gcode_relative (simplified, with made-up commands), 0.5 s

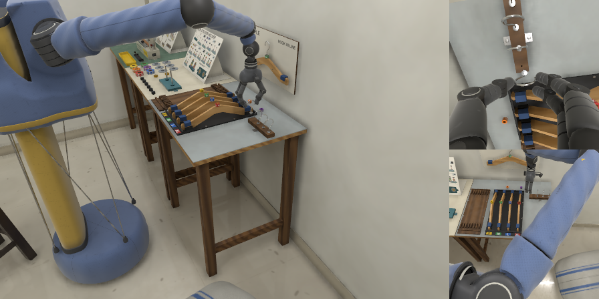R 871 -292 932, 0 0 -100, -99 17 0, 38, tips 0 -31 176, 15 32 178, -15 28 177. Base. Camera 152 -1672 1651, 32 78 -54, 91 -40 -4

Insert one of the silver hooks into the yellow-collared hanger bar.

G91 G1 X-49.5 Y93.0 Z37.7 A-0.2 B-0.2 C-3.4 S23.4
